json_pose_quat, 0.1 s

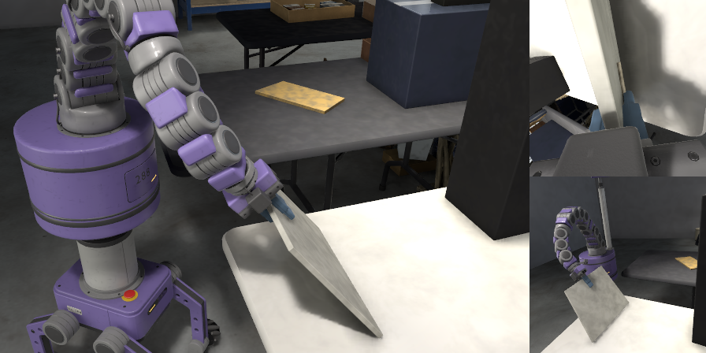R 609 -196 186, 48 42 -77, -62 -46 -63, 16. Base. Camera 860 -985 780, -29 80 -52, 94 35 2
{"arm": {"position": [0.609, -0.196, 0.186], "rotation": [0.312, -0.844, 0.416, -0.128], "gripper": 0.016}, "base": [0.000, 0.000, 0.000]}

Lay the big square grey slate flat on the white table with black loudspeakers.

{"arm": {"position": [0.588, -0.212, 0.171], "rotation": [0.380, -0.818, 0.401, -0.160], "gripper": 0.000}}
